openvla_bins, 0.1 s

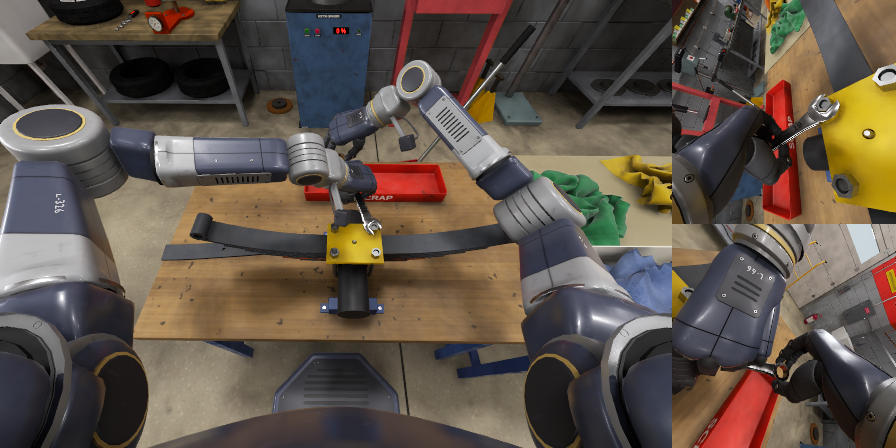R 9 -167 631, -17 35 92, -98 5 -20, 20, tips 15 27 125, 24 63 125, 6 62 125, -10 43 56, -22 41 51. L 45 -60 623, -9 32 94, -93 31 -19, 0, tips 18 -42 106, 19 -53 107, 6 -45 63, -10 -43 56, -22 -42 51. Base. Head 0 56. Camera 647, 0 -56 -83

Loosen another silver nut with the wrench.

121 131 126 127 121 119 16 128 128 128 128 128 128 128 128 128 128 128 128 128 128 128 124 129 127 128 122 120 0 128 128 128 128 128 128 128 128 128 128 128 128 128 128 128 128 128 128 128 128
